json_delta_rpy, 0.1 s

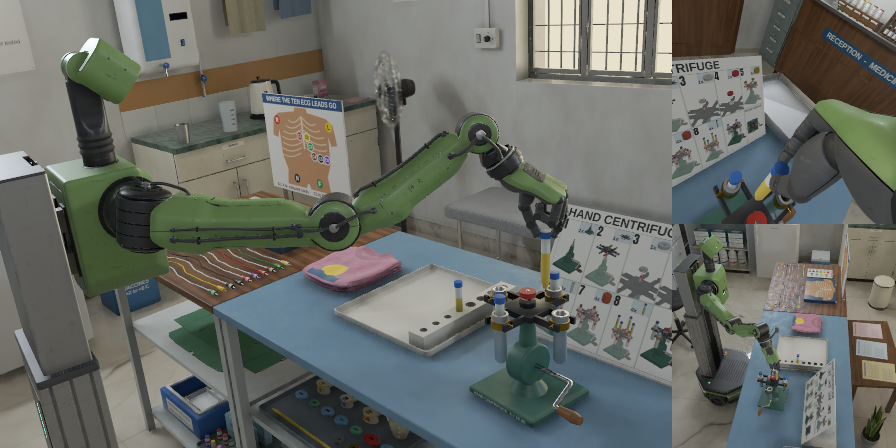R 656 -565 335, 14 8 -99, 56 -83 1, 6, tips 15 32 124, 16 61 125, 6 45 63, -10 43 56. Base. Camera -236 -1354 791, 48 81 -33, 84 -54 -10

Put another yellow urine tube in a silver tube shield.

{"arm": {"position": {"x": -6.9, "y": -13.4, "z": -2.4}, "rotation": {"roll": 0.5, "pitch": 0.1, "yaw": -1.1}, "grip": 0.00}}
